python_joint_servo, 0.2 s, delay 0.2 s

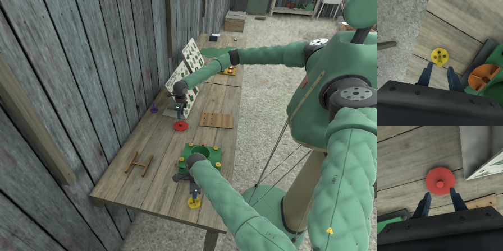R joints 67 38 -84 96 71 -83 61, 783 -136 103, 0 0 -100, -4 -100 0, 46. L joints 69 73 -96 123 69 -71 66, 566 396 100, 0 0 -100, 22 -98 0, 36. Torso joints 810. Base. Camera 484 890 944, 17 -73 -66, -97 -24 2
right.servo_j([1.166, 0.656, -1.467, 1.678, 1.232, -1.453, 1.062])
right.gripper.move(0.046)
left.servo_j([1.200, 1.276, -1.681, 2.141, 1.208, -1.240, 1.153])
left.gripper.move(0.036)
torso.move(0.810)
base.move(0.000, 0.000, 0.000)

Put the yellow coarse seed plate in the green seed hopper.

left.servo_j([1.161, 1.258, -1.691, 2.111, 1.174, -1.204, 1.157])
